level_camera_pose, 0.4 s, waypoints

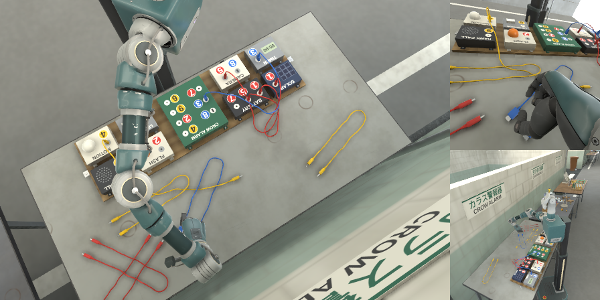R -152 1127 -16, -41 91 -2, -5 0 100, 16, tips 17 25 107, 17 68 108, 6 44 74, -10 40 66, -21 39 59. Base. Camera 1187, 0 97 24, 100 0 0
R462782246459591498495500600016t500500500i500500500m500500500r500500500l500500500 B500500500

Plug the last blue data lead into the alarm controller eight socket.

R462787245459588478452500588016i499500500m500500499l500500499
